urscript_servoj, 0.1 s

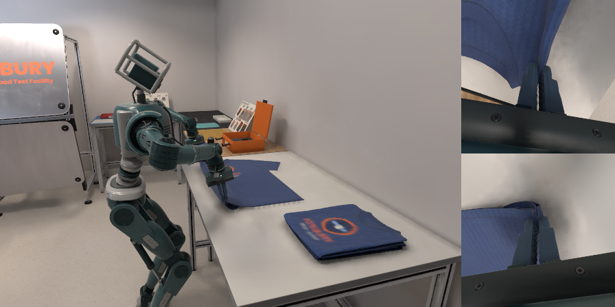R joints 111 87 -127 137 -111 71 145, 328 -320 59, 21 0 -98, -98 1 -21, 5. L joints 105 82 -122 137 -112 70 -32, 335 304 58, 22 0 -98, -98 1 -22, 4. Torso joints 371. Base. Camera 42 -1416 581, 27 92 -28, 96 -28 -1
servoj([1.9408, 1.5119, -2.2207, 2.3977, -1.9374, 1.2346, 2.5232]) # right
rq_move(243) # right
servoj([1.8403, 1.4382, -2.1316, 2.3961, -1.9565, 1.2245, -0.5528]) # left
rq_move(245) # left
set_torso([0.371])
set_base([0.000, 0.000, 0.0000])

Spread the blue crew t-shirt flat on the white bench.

servoj([1.9032, 1.5428, -2.2434, 2.4307, -2.0152, 1.2075, 2.5462]) # right
rq_move(239) # right
servoj([1.8042, 1.4685, -2.1556, 2.4280, -2.0318, 1.1994, -0.5296]) # left
rq_move(240) # left
